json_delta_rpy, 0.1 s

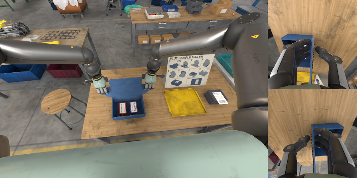R 543 -154 981, -1 7 -100, -100 -1 1, 12, tips 0 -16 145, 23 13 147, 0 14 147, -23 13 147. L 539 164 982, -1 -6 -100, 100 0 -1, 15, tips 0 18 145, 23 -14 147, 0 -15 146, -23 -14 147. Base. Head -6 56. Camera 128 -8 1583, 55 -6 -83, -10 -99 0

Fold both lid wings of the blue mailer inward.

{"right": {"grip": 0.02, "thumb": {"thumb_x": 0.0, "thumb_y": 1.3, "thumb_z": 0.0}, "index": {"index_x": 0.0, "index_y": -1.5, "index_z": 0.0}, "middle": {"middle_x": 0.0, "middle_y": -1.4, "middle_z": 0.0}, "ring": {"ring_x": 0.0, "ring_y": -1.5, "ring_z": 0.0}}, "left": {"position": {"x": 0.1, "y": 0.3, "z": -0.4}, "grip": 0.06, "thumb": {"thumb_x": 0.0, "thumb_y": -1.5, "thumb_z": -0.2}, "index": {"index_x": 0.0, "index_y": 1.5, "index_z": 0.0}, "middle": {"middle_x": 0.0, "middle_y": 1.1, "middle_z": 0.0}, "ring": {"ring_x": 0.0, "ring_y": 1.4, "ring_z": 0.0}}}
